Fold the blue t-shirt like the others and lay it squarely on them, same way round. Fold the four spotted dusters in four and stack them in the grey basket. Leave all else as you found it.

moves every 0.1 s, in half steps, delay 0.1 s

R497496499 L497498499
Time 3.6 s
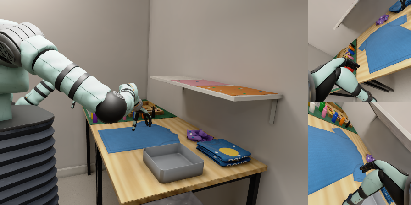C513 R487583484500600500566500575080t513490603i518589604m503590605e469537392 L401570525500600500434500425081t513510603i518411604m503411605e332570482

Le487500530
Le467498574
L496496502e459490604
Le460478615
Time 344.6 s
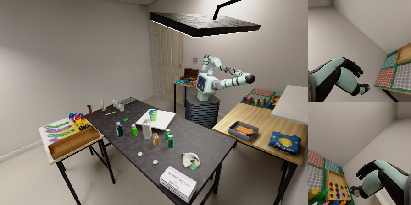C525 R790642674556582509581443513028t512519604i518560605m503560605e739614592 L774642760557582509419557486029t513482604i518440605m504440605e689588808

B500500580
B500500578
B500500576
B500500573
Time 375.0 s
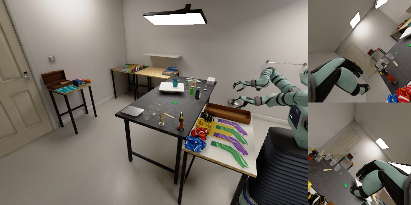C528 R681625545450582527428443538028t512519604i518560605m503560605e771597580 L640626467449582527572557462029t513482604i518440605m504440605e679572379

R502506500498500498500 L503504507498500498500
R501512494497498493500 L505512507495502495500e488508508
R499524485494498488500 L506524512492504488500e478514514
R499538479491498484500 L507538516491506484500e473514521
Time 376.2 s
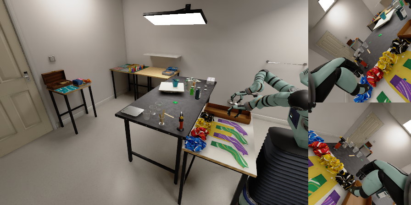C528 R681655534485599507410483540028t512519604i518560605m503560605e755604579 L648655477486599509580517443029t513482604i518440605m504440605e666580395

R512566474496496491500 L529566500495506493500
R518566473497496493500 L533566497497504495500e476528534
R523564472497496495500 L538564496497504495500e479526538
R527562473498496498500 L540562497497504495500e477534538
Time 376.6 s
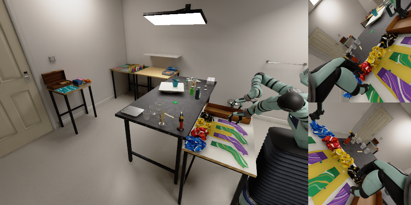C528 R684672527491600503408491537028t512519604i518560605m503560605e749612578 L655672477492600506579510439029t513482604i518440605m504440605e661586402

R530562474498496498500 L540562497
R532560476497496495500 L540560497498504498500
R531552480499496496500 L540552497497504495500
R527544481499498496500e486528497 L535544498
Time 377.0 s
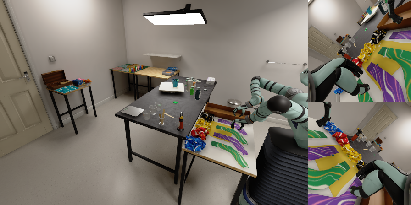C528 R689684523494600502407493535028t512519604i518560605m503560605e746621578 L663684476494600504577507437029t513482604i518440605m504440605e656595410

R520530486498498498500 L525530497498502498500
R512518490 L515518497
R507506495 L509506498
hold
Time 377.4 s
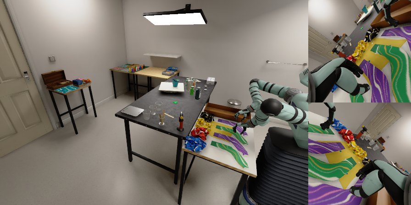C528 R693691520495600501406495534028t512519604i518560605m503560605e744624578 L667691476496600503577505436029t513482604i518440605m504440605e655599413

hold
hold
R498504500500502500500 L496504501
R494512501 L491512504500498500500
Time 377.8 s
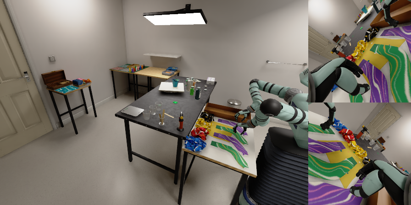C528 R693691521495600501406495534028t512519604i518560605m503560605e744625577 L667691476496600503577505436029t513482604i518440605m504440605e654600413

R489522504500504498500 L486522507500496500500e494516517
R487530505500506498500 L482532508500494500500
R484534507500506500500 L479536510498494500500
R485534505500506500500 L477534511500494500500
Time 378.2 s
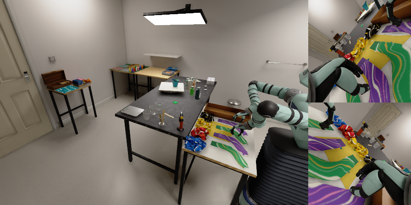C528 R689699522496600502408496538028t512519604i518560605m503560605e742630577 L662699479497600502580504439029t513482604i518440605m504440605e653605417

R487536505498506500500 L479534510500494500500
R487534505498506500500 L480534508500494500500
R489524504e494514492 L484526507500496500500
R493516503500502500500 L490516506500498500500
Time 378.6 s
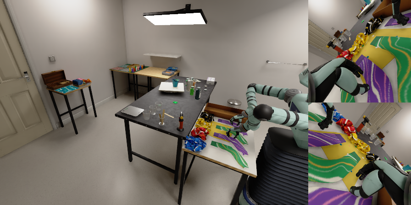C528 R686706523497600501409497542028t512519604i518560605m503560605e740635575 L658706481497600502582503442029t513482604i518440605m504440605e652611419

R498508500 L495508503
R500504498 L500504500
R498506500 L500506500
R498510502 L498510502
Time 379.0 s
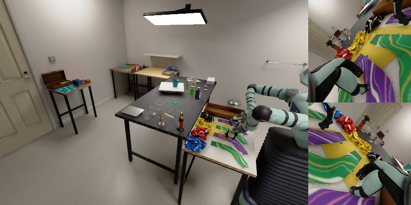C528 R686708523497600501409497542028t512519604i518560605m503560605e740636575 L657708481497600502582503443029t513482604i518440605m504440605e652613420

R500512502 L498512502
R500514500 L498512502
R498512500 L496512501e500510508
R498512500 L496512501
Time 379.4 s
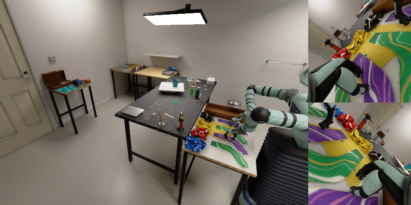C528 R685712524497600501409497542028t512519604i518560605m503560605e740639574 L656711482497600502582503443029t513482604i518440605m504440605e651616421

R500508500 L498508500
R500504500 L500504500
hold
hold
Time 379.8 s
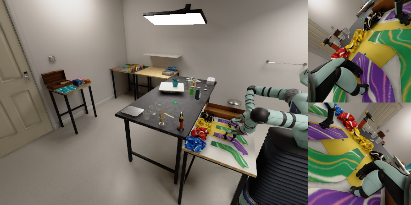C528 R685713524497600501409497542029t512519604i518560605m503560605e740640574 L656713482497600502582504443029t512482604i518440605m504440605e651617422

R500502500t500502500i500498500m500498500 L500502500t500497500i500501500m500503500
R498502500500500498500t500504500i500496500m500496500 L500502502498500498500t500495500i500504500m500505500
R498504502i500496500 L498502502m500505500
Ri500496500m500496500 Lt501495500i500504500m500505500
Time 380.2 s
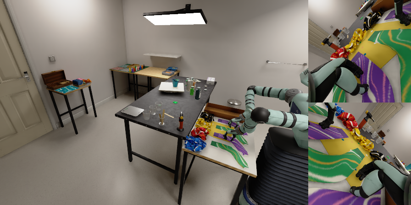C528 R684713524498600501409498542025t512519604i518556605m503557605e740639574 L656713482498600501582502442023t512480604i518444605m504445605e651617422

R498502502i500496500m500496500 L496502501t501495500i500504500m500505500
R495504503t501505500i500496500m500496500 Li500504500m500505500
Ri500495500m500496500 L496502501t500495500i500504500m500505500
R498504502t501505500i500495500m500496500 L496502501t500494500i500504500m500505500
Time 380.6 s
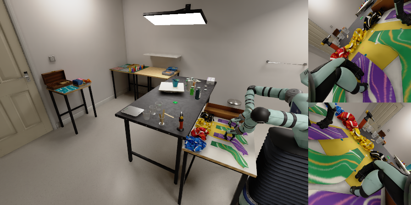C528 R684713524498600501409498542019t512520604i518552605m503552605e740639574 L655713483498600501582502442017t512478605i518448605m504450605e651617422

R498504502t500505500i500495500m500496500 L498502502t500494500i500504500m500505500
R497504503t500506500i500495500m500496500 L498502502t500493499i500504500m500505500
Rt500506500i500495500m500496500 Lt501492499i500504500m500505500
R500504502t500507500i500494500m500496501 Lt500493499i500504500m500505500
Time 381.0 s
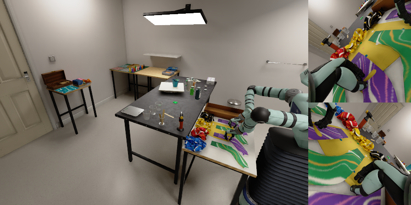C528 R683713525498600501409498542010t512523605i518546606m503547605e740639574 L655713483498600501582502442004t513472605i518453605m504457605e652617422

Rt500507499i500494499m500496500 L500502500t500494500i500505500m500505500
Rt500508499i500494498m500495500 Lt500495500i500505500m500505500
Rt500508500i500495499m500495500 Lt500494500i500505500
Rt500507500m500495500 Lt500497499i500505498m500501499
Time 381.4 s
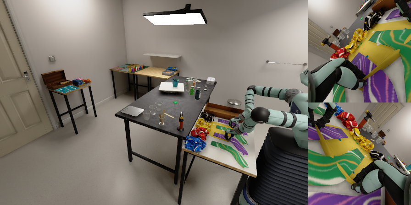C528 R683713525498600501409498542002t512527605i518541605m503543605e740639574 L654713483498600501582502442000t512470606i518457606m504460606e652617422

Rt500504499i500499500m500498500 Lt501490497i499505498m500503498
Rt501515495i499492497m500495498 Lt502479492i498511495m500507496
Rt503525490i498485493m501492495 Lt504470487i498516492m501511495
Rt504532485i497481490m501490494 Lt504468485i499517491m502510494
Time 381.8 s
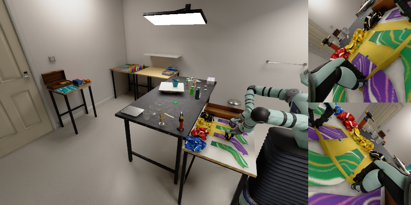C528 R683713525498600501409498542000t513528605i518540605m504540605e740639574 L655713483498600501582502442000t511470605i515459605m502462605e651617422

Lm502509495
hold
hold
R502500500 L502500498
R502496500 L505496497
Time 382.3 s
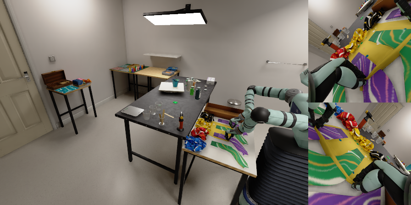C528 R683713525498600501409498542000t513529605i518540605m504541605e740639574 L655713483498600501582502442000t512468605i518459605m504462605e651617422

R504490499 L508490494
R507484497 L512484492502500502500
R509480498502500502500 L514480493
R509480498 L512480492
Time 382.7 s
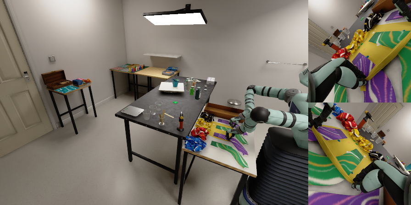C528 R684710525497600501409497542000t513529605i518540605m504541605e740638575 L656710482497600502582503442000t512468605i518459605m504462606e651615421

R504486499 L510486494
R502492500 L505490497
R502494500 L502494498
hold
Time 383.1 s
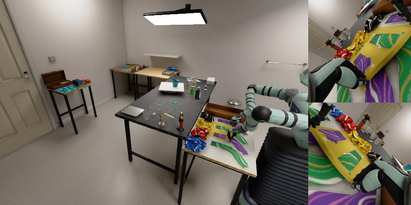C528 R684709525497600501409497542000t513529605i518540605m504541605e741637575 L657708481497600502582503443000t512468605i518459605m504462606e652614420

hold
hold
B496500500
B485500500
B471500500
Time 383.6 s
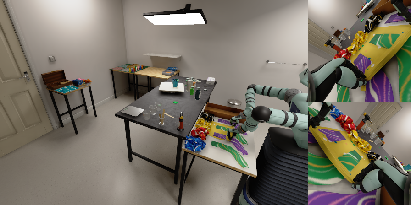C528 R685709524497600501409497542000t513529605i518540605m504541605e743637574 L658709481497600501582503443000t512468605i518459605m504462606e654614419

B458500500
B449500499
B443500499
B441500500
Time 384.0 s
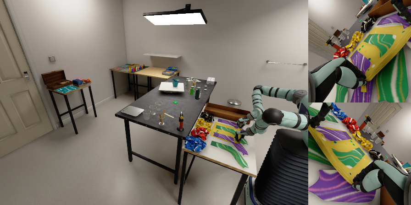C528 R703708515497600501409496542000t513529605i518540605m504541605e762637564 L676708472497600502582503442000t512468605i518459605m504462606e673613409

B443500500
B450500499
B460500499
B472500500
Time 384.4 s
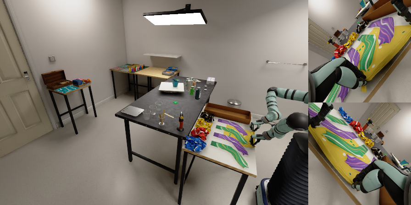C528 R724708504497600502409496542000t513529605i518540605m504541605e782637553 L697708460497600502582504442000t512468605i518459605m504462606e692614399

B486500500
hold
hold
hold
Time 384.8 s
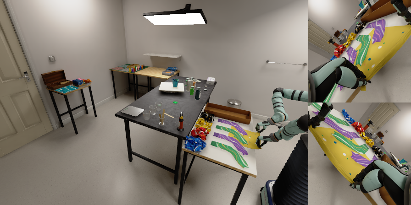C528 R729709501497600501409497542000t513529605i518540605m504541605e785637551 L702709458497600502582503442000t512468605i518459605m504462606e695614397

hold
hold
hold
hold
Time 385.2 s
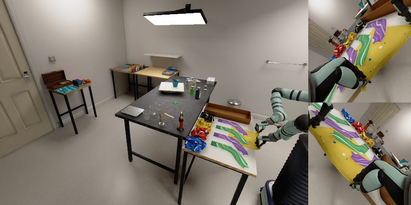C528 R729708501497600502409497542000t513529605i518540605m504541605e785637552 L702708458497600502582503442000t512468605i518459605m504462606e695614397

hold
R498492502 L498492502
R495482503500498500500 L496482501
R488468506 L491468502
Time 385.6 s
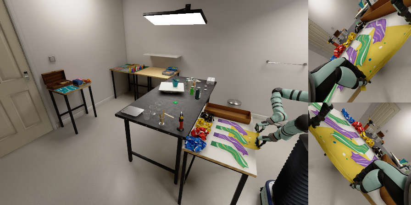C528 R728708502497600501409497542000t513529605i518540605m504541605e785636552 L701707459497600502582503442000t512468605i518459605m504462606e696612397

R482456508500496500500 L487456505500502500500
R477444511500494500500 L482446508500504500500
R476438515500494500500 L481440510e511454488
R477436513500494500500 L482436508500502500500e515448487
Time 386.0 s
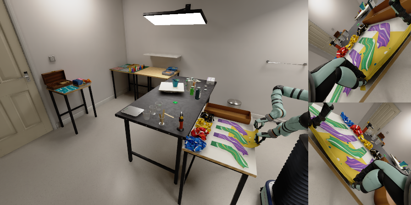C528 R723696505497600501408497538000t513529605i518540605m504541605e786627553 L697696461497600502581503441000t512468605i518459605m504462606e697603394

R479436512 L482434506500504500500e516450483
R481432510502496500500 L485434505e517452481
R484434509500494500500 L487436505500502500500e518454484
R484430507500494500500 L487428505500502500500
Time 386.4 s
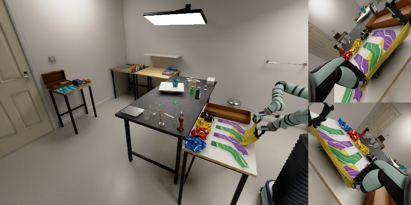C528 R719684507497600501406497535000t513529605i518540605m504541605e788618554 L694684462498600502579503439000t512468605i518459605m504462606e701592390

R487430505500494500500 L489430504500502500500
R489430504500496498500 L489432502498502500500
R489430504500496498500 L489430502498504498500
R489430504498494498500 L492430500
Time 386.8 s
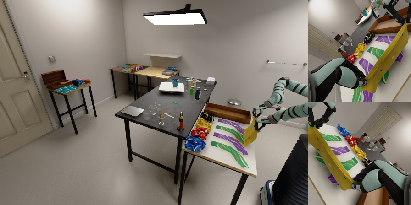C528 R715669508498600501405498532000t513529605i518540605m504541605e790609553 L691669463498600501578502438000t512468605i518459605m504462606e706583385

R491428504 L494430501498502498500
R495428503500496498500 L496430501
R498430502500496498500t503530486 L498430500498502500500
R500430500 L500428498e523474487
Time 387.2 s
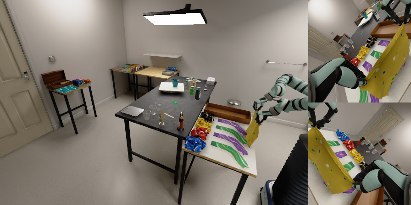C528 R713654509500600500404500528000t513529605i518540605m504541605e792602552 L689654464500600501577500437000t512468605i518459605m504461606e711577381

R502428498500498500500e508464490 L500428498e522476486
R504428499 L503430497e518480486
R505430497 L505430495e517482487
R505438497 L505436495
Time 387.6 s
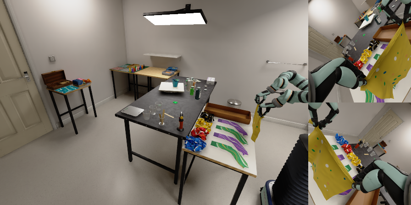C528 R713637509500600500404500527000t513529605i518540605m504541605e795594550 L690637464500600500577500436000t512468605i518459605m504461606e716571377

R506446499 L505446497
R504462499 L503462497
R504476499 L503476497
R504488499 L502488498
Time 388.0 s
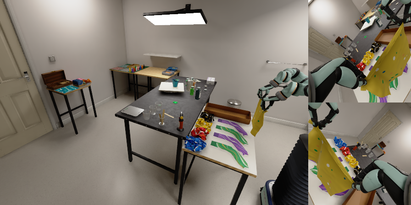C528 R714628508500600500404500527000t513529605i518540605m504541605e796591548 L690628463500600500577500436000t512468605i518459605m504461606e718569375

hold
R502498500
hold
hold
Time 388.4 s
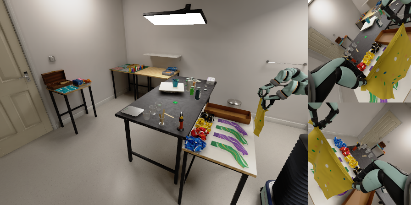C528 R714628508500600500404500527000t513529605i518540605m504541605e796590548 L690628463500600500577500436000t512468605i518459605m504461606e718569375

hold
hold
hold
hold
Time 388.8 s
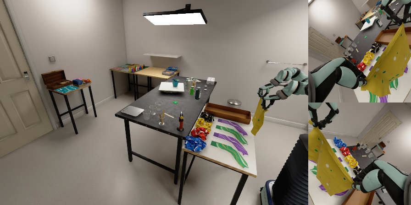C528 R714628508500600500404500527000t513529605i518540605m504541605e796590548 L690628463500600500577500436000t512468605i518459605m504461606e718569375

hold
hold
hold
hold
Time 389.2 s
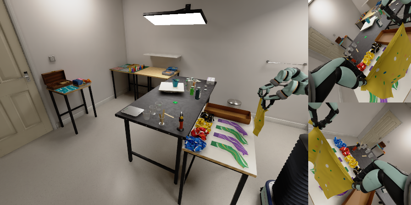C528 R714628508500600500404500527000t513529605i518540605m504541605e796590548 L690628463500600500577500436000t512468605i518459605m504461606e718569375

hold
hold
hold
hold
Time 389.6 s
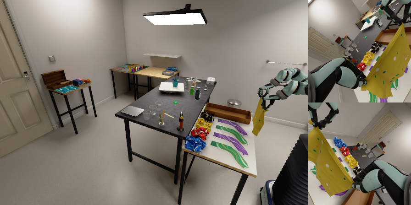C528 R714628508500600500404500527000t513529605i518540605m504541605e796590548 L690628463500600500577500436000t512468605i518459605m504461606e718569375

hold
hold
hold
hold
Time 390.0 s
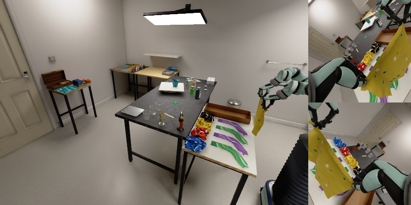C528 R714628508500600500404500527000t513529605i518540605m504541605e796590548 L690628463500600500577500436000t512468605i518459605m504461606e718569375

hold
hold
hold
hold
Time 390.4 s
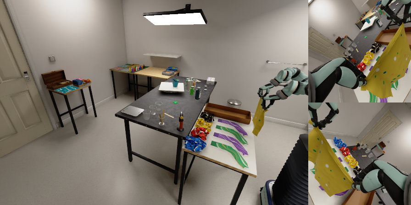C528 R714628508500600500404500527000t513529605i518540605m504541605e796590548 L690628463500600500577500436000t512468605i518459605m504461606e718569375

hold
hold
hold
hold
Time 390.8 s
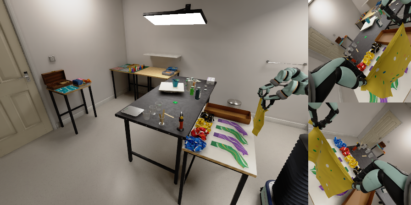C528 R714628508500600500404500527000t513529605i518540605m504541605e796590548 L690628463500600500577500436000t512468605i518459605m504461606e718569375

hold
B500503500
B501509500
B501516500
B501523500
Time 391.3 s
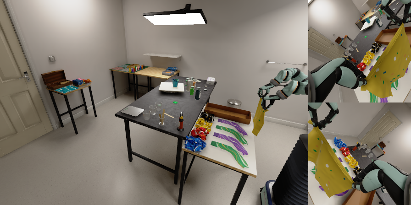C528 R713628506500600499404500527000t513529605i518540605m504541605e794590545 L689628461500600500577500436000t512468605i518459605m504461606e716569372

B502530500
B503536500
B503541499
R500500498 B503547499
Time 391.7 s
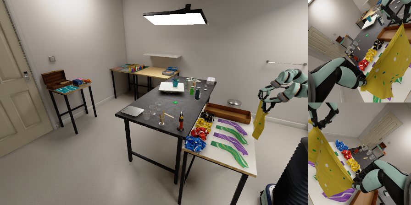C528 R705628494500600500404500527000t513529605i518540605m504541605e786590532 L682628449500600500577500436000t512468605i518459605m504461606e708569359

B504552500
B504556500
B504560500
B504564500
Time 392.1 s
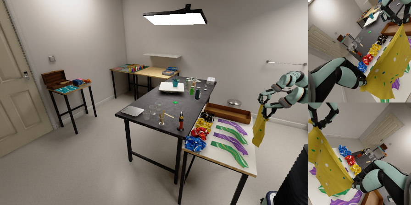C528 R693628475500600500404500527000t513529605i518540605m504541605e773590511 L669628430500600500577500436000t512468605i518459605m504461606e695569338

B504567500
B505569499
B505570499
B505571500
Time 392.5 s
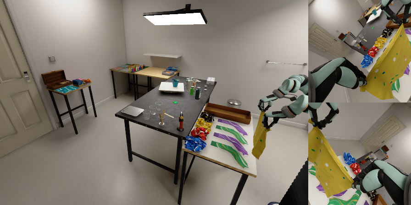C528 R677628449500600500404500528000t513529605i518540605m504541605e757590485 L653628404500600500577500436000t512468605i518459605m504461606e678569313

B505571500
B505570499
B505569499
B504567500
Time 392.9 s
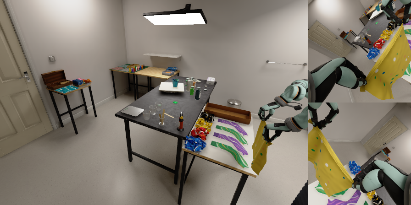C528 R660628423500600500404500528000t513529605i518540605m504541605e740590459 L636628378500600500577500436000t512468605i518459605m504461606e662569287

B504565500
B504561500
B504557500
B504553500
